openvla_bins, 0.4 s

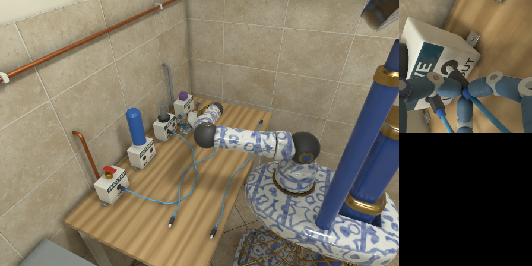R -98 -41 1416, -70 28 65, 57 77 28, 10, tips 0 -14 132, 12 6 132, -11 6 132. Camera 907, -3 -78 -63

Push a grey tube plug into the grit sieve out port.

127 128 128 128 128 128 13 128 128 127 130 128 129 126 128 129
